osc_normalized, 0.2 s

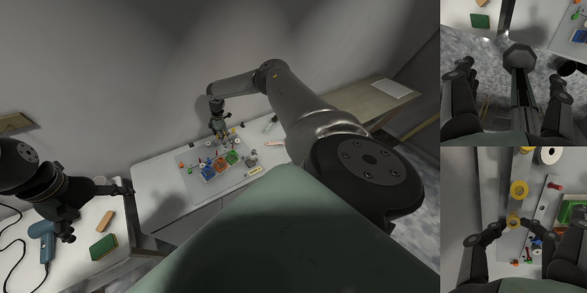R 597 -420 95, 0 0 -100, -100 -3 0, 20, tips 0 -21 145, 23 97 134, 0 18 146, -23 97 134. L 391 124 381, 0 0 -100, 0 -100 0, 126, tips 0 76 145, 23 -74 147, 0 -74 147, -23 -74 147. Base. Head -39 53. Camera 114 -48 800, 46 -38 -80, -63 -78 0

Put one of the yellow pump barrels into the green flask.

[0.000, 0.000, 0.000, 0.000, 0.000, 0.000, 0.91, 0.000, 0.000, 0.000, 0.000, -0.024, 0.018, 0.000, 0.000, 0.000, 0.000, -0.024, 0.018, 0.000, 0.000, 0.000, 0.000, 0.000, 0.000, -1.00, 0.000, 0.000, 0.000, 0.000, 0.000, 0.000, 0.000, 0.000, 0.000, 0.000, 0.000, 0.000, 0.000, 0.000, 0.000, 0.000, 0.000]
